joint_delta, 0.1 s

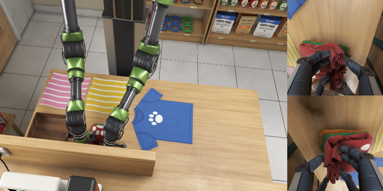R joints -16 20 57 2 -51 -162, 569 -46 71, -26 18 -95, -97 -2 26, 26, tips 0 -23 146, 12 21 147, -12 21 147. L joints -15 21 57 4 -51 -165, 571 47 72, -26 -16 -95, 96 -7 -25, 26, tips 0 22 146, 12 -21 147, -12 -20 147. Torso joints 788. Base. Camera 1077 272 1356, -55 -6 -83, -17 99 4

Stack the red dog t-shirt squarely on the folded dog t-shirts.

R498486519488530509512t500493500i500508500m500507500 L498483523487532509511t500507500i500492500m500492500 B500500500
